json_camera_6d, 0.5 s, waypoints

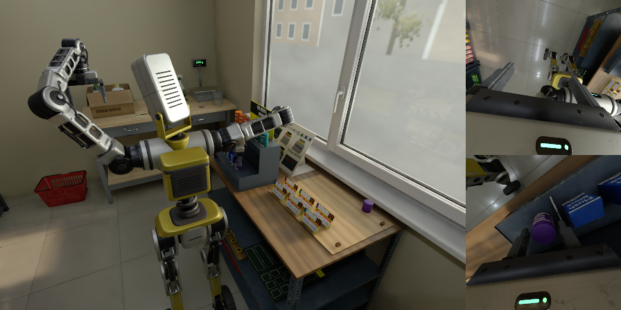R 35 40 1466, 1 88 48, -10 -47 87, 58. L -600 -223 1026, 0 88 48, 91 -20 36, 110. Base. Camera 874, 0 -88 -48
{"right": {"position": [0.035, 0.040, 1.466], "rotation": [-0.995, 0.058, -0.086, -0.103, -0.475, 0.874], "gripper": 0.058}, "left": {"position": [-0.600, -0.223, 1.026], "rotation": [-0.416, -0.432, 0.801, 0.910, -0.200, 0.364], "gripper": 0.110}, "base": [0.000, 0.000, 0.000]}

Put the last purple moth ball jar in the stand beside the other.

{"right": {"position": [0.035, 0.029, 1.460], "rotation": [-0.995, 0.058, -0.085, -0.103, -0.475, 0.874], "gripper": 0.058}, "left": {"position": [-0.600, -0.223, 1.026], "rotation": [-0.416, -0.432, 0.801, 0.910, -0.200, 0.364], "gripper": 0.110}, "base": [0.000, 0.000, 0.000]}
